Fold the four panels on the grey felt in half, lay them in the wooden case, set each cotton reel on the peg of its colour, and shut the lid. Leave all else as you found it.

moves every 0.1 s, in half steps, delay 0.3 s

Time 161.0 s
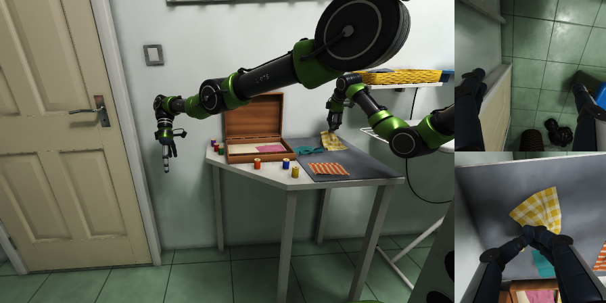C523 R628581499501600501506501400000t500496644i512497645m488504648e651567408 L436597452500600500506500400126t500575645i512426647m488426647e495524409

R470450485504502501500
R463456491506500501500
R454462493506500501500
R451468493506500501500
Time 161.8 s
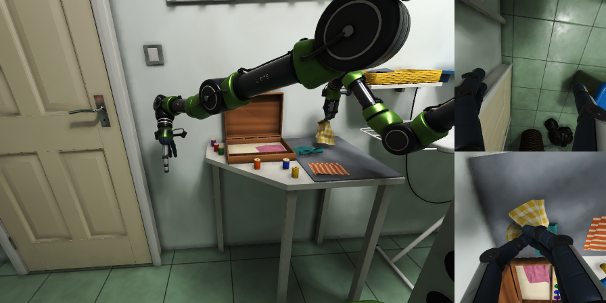C523 R619567494500600506505506400000t500496644i512497645m488504648e646564409 L436597452500600500506500400126t500575645i512426647m488426647e495524409

R486494498
R494496497502500500500
hold
hold
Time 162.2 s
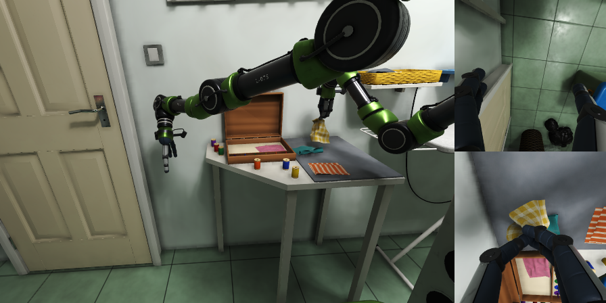C523 R612565494500600508504508400000t500496644i512497645m488504648e642563409 L436597452500600500506500400126t500575645i512426647m488426647e495524409

hold
hold
hold
hold
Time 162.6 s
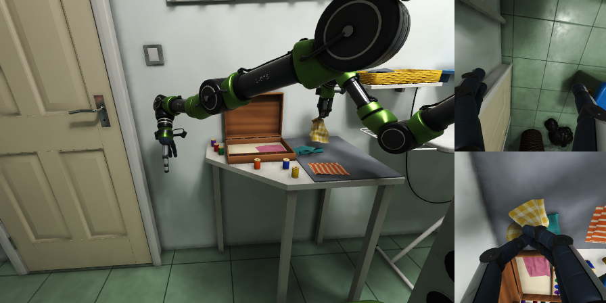C523 R611564494500600509504509400000t500496644i512497645m488504648e641563409 L436597452500600500506500400126t500575645i512426647m488426647e495524409

hold
B500501500
B500507500
B500519500
B500533500
B500544500
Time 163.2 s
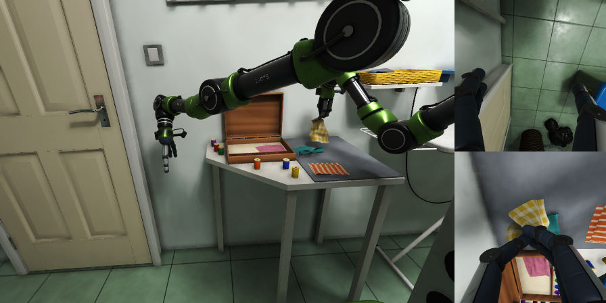C523 R611564494500600509504509400000t500496644i512497645m488504648e641563409 L436597452500600500506500400126t500575645i512426647m488426647e495524409

B500552500
B500556500
B500555500
B500549500
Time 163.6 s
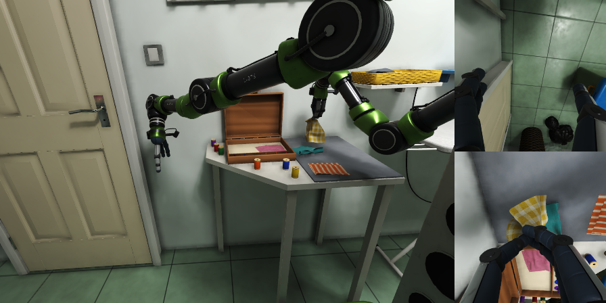C523 R601564493500600509504509400000t500496644i512497645m488504648e630563409 L425596451500600500506500400126t500575645i512426647m488426647e484524409

B500540500
B500528500
B500514500
hold
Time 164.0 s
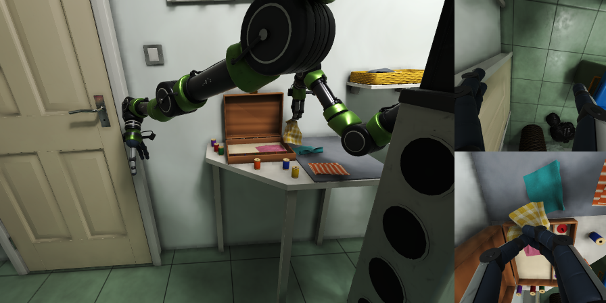C523 R577564492500600509505509401000t500496644i512497645m488504648e608563407 L402597450501600500506500400126t500575645i512426647m488426647e462524407

hold
hold
hold
hold
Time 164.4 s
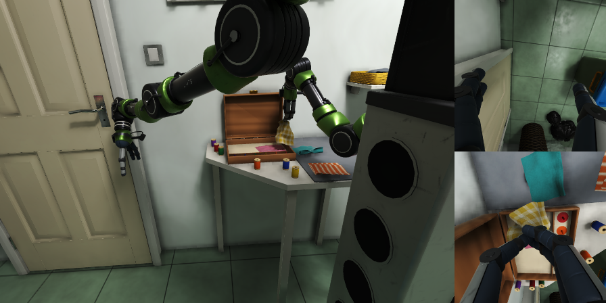C523 R570564491500600509504509400000t500496644i512497645m488504648e601563407 L394597450501600500506500400126t500575645i512426647m488426647e454525407

hold
R502500498
hold
hold
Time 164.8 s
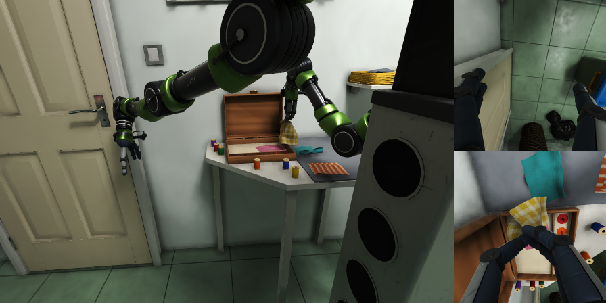C523 R571564492500600509504509400000t500496644i512497645m488504648e601563407 L396597450500600500506500400126t500575645i512426647m488426647e454524407

hold
hold
hold
hold
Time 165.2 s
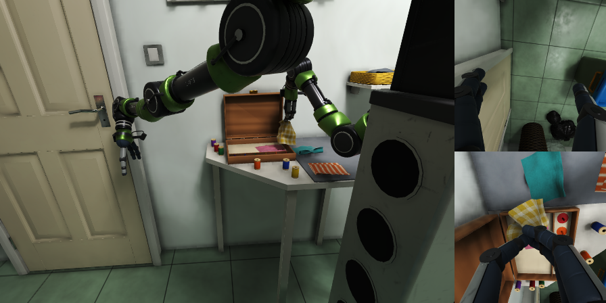C523 R570564492500600509504509400000t500496644i512497645m488504648e601563407 L395597450500600500506500400126t500575645i512426647m488426647e454524407

hold
hold
hold
hold
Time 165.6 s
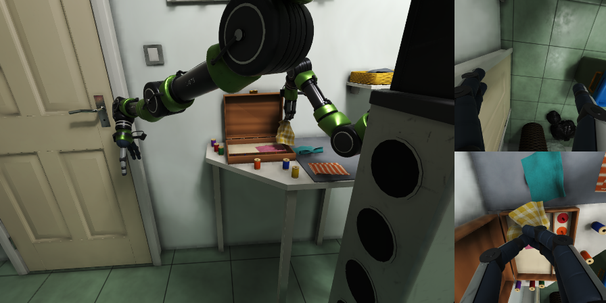C523 R570565492500600509504509400000t500496644i512497645m488504648e601563407 L395597450500600500506500400126t500575645i512426647m488426647e454524407

hold
hold
R495496495
R485494492498500500500
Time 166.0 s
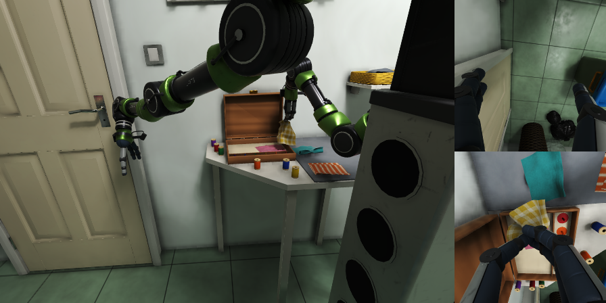C523 R570565492500600509504509400000t500496644i512497645m488504648e601563407 L395597450500600500506500400126t500575645i512426647m488426647e454524407

R470492487496500499500
R456490485494500499500
R442490479492500501500
R433488476490500501500
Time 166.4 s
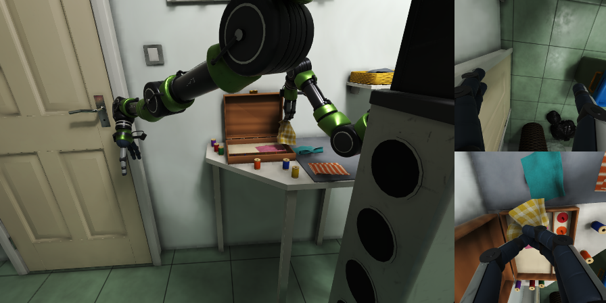C523 R569564491500600509504509400000t500496644i512497645m488504648e600563407 L395597450500600500506500400126t500575645i512426647m488426647e454524407

R427490473488500500500
R423492471486500500500
R424494469484500500500
R424494469482500499500
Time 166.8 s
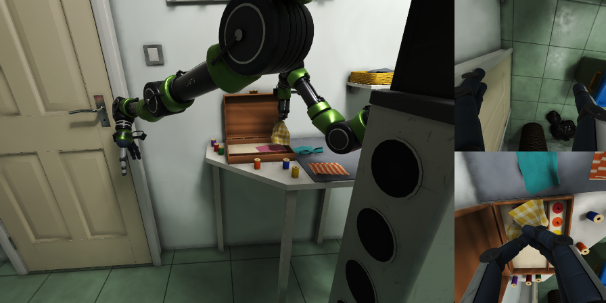C523 R561563488500600504504504400000t500496644i512497645m488504648e595560408 L395597450500600500506500400126t500575645i512426647m488426647e454524407

R424496469482500499500
R424496469480500499500
R426500467480500499500
R426500465478500501500
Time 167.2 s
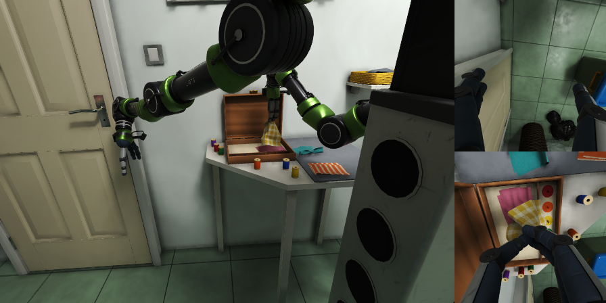C523 R548562484501600496504496400000t500496644i512497645m488504648e588555409 L395597450500600500506500400126t500575645i512426647m488426647e454524407

R428504465478500501500
R430508466476500500500
R438512469476500498500
R446512470478500499500
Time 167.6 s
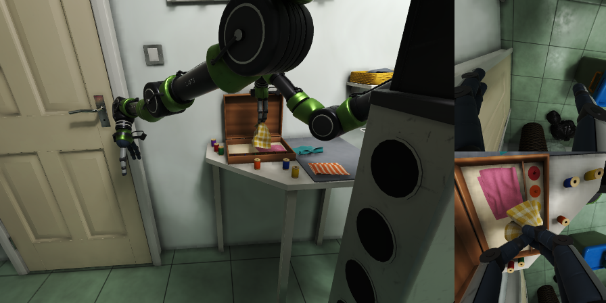C523 R536562479502599484504484401000t500496644i512497645m488504648e581548411 L395597450500600500506500400126t500575645i512426647m488426647e454524407

R457510476482500499500
R467508479484500500500
R474506484488500500500
R482506487490500501500
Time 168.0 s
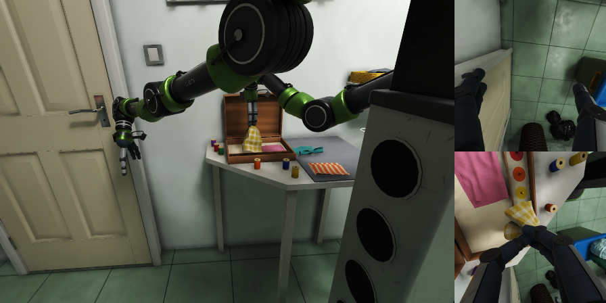C523 R525564473502596471504471404000t500496644i512497645m488504648e575541412 L395597450500600500506500400126t500575645i512426647m488426647e454524407

R489502490
hold
R501498496
hold
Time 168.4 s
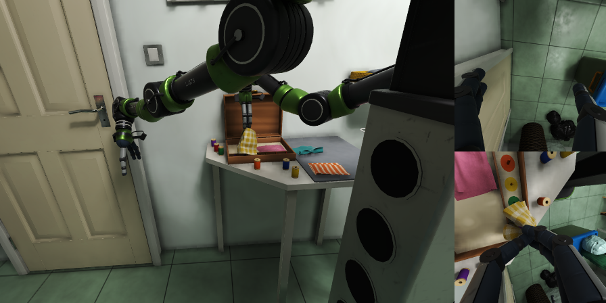C523 R520565471503593464504464407000t500496644i512497645m488504648e572537413 L395597450500600500506500400126t500575645i512426647m488426647e454524407

hold
hold
hold
hold
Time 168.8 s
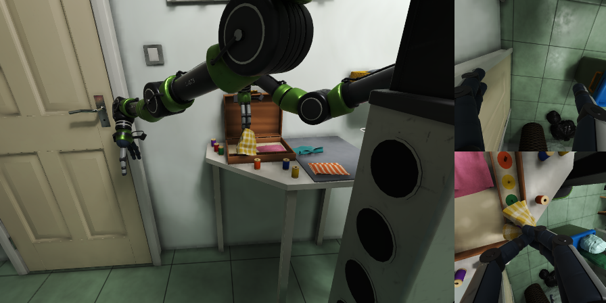C523 R519566470503593462504462407000t500496644i512497645m488504648e572536413 L395597450500600500506500400126t500575645i512426647m488426647e454524407

hold
hold
hold
R502502498
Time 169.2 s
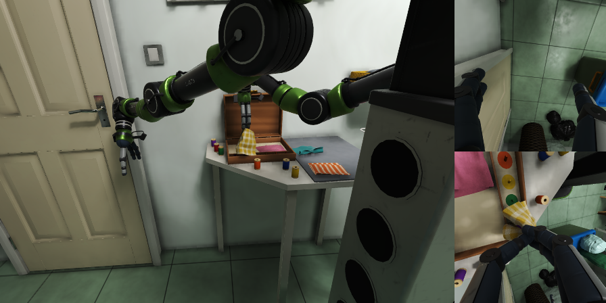C523 R519566470502593462504462407000t500496644i512497645m488504648e572536413 L395597450500600500506500400126t500575645i512426647m488426647e454524407

R502506498
R502514500498500500500
R502518502
R503522505496502499500
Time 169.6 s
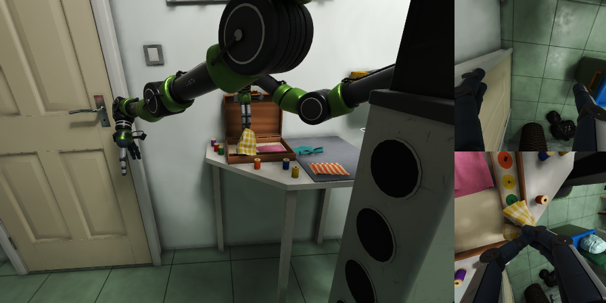C523 R519566470502593462504462407000t500496644i512497645m488504648e572536413 L395597450500600500506500400126t500575645i512426647m488426647e454524407

R503526507
R503532508496500501500
R500536512498500502500
R500538514
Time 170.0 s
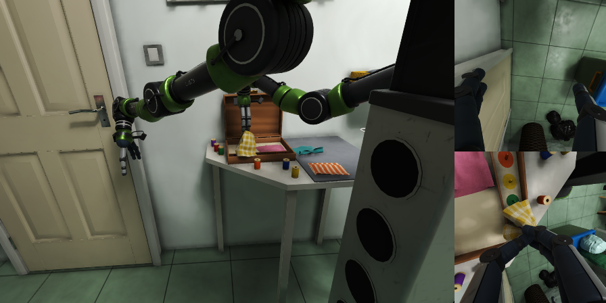C523 R519569471503592461504461408000t500496644i512497645m488504648e572536413 L395597450500600500506500400126t500575645i512426647m488426647e454524407

R502538516502500500500
R501538520504500501500
R501536522506500501500
R500534524508500501500
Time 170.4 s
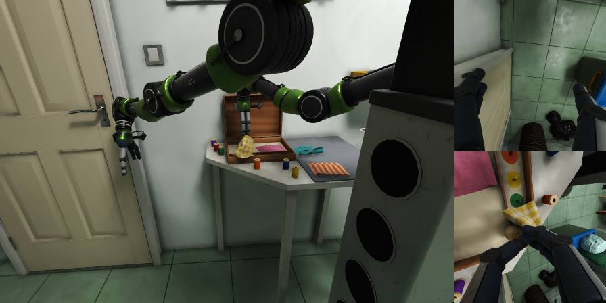C523 R518575473502591460504459409000t500496644i512497645m488504648e573535414 L395597450500600500506500400126t500575645i512426647m488426647e454524407

R502532527510500501500
R502530529512500502500
R502528529514500500500
R502526531518500501500
